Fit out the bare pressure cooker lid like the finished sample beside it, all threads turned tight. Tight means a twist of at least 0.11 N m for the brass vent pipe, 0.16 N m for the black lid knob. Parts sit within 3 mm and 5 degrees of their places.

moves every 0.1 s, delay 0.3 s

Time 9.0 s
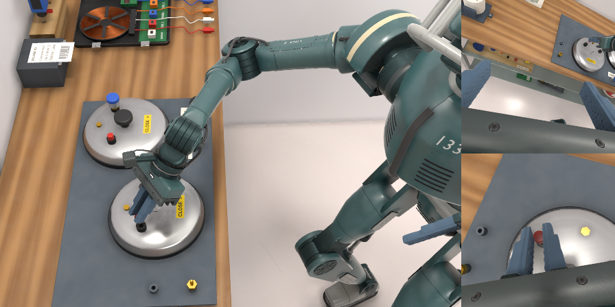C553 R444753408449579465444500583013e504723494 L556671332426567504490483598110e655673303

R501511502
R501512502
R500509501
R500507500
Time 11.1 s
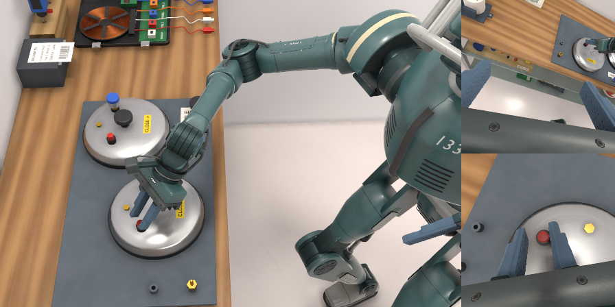C553 R445757408450580466443499582027e503724493 L556671332426567504490483598110e655673303

R531502470524464489500
R531502471522464488500
R531503471519465486500
R528506473514471487500
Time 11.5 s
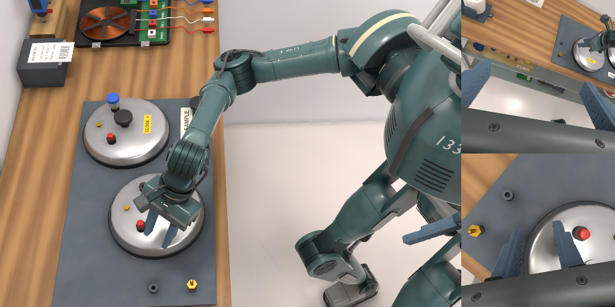C553 R457755394470593478416484551036e499717476 L556671332426567504490483598110e655673303

R523510477509479490500
R515510485504488495500
R506505493501495498500
hold
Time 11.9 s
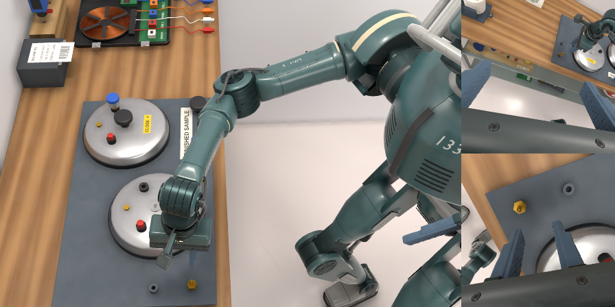C553 R470756382495600496400495502036e500711453 L556671332426567504490483598110e655673303

hold
hold
hold
R499504500500493500500
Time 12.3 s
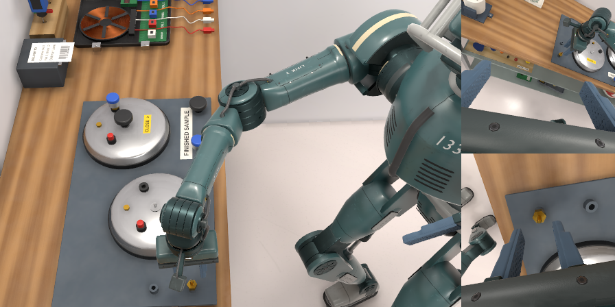C553 R473759378500600500400500491036e502711447 L556671332426567504490483598110e655673303

R499508499500484500500
R500510499500475500500
R500510499499470500500
R500510500499476500500
R500510500500486500500
